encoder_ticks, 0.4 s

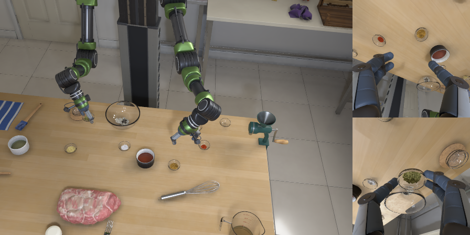R joints -5 23 97 31 -92 151, 598 -102 127, -14 11 -98, -69 -72 2, 52, tips 0 -35 145, 12 34 146, -12 35 146. L joints 22 59 44 43 -102 118, 711 387 202, -21 -14 -97, 57 -82 -1, 73, tips 0 46 145, 12 -44 147, -12 -45 147. Torso joints 714. Base. Camera 1695 442 1412, -67 -7 -74, -15 99 5
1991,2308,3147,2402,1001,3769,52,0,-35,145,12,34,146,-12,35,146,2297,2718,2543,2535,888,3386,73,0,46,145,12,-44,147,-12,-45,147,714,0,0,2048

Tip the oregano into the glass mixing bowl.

1755,2263,3275,2180,955,3772,37,0,-27,144,12,27,145,-12,27,145,2297,2718,2544,2535,889,3386,74,0,47,145,12,-45,147,-12,-45,147,714,0,0,2048
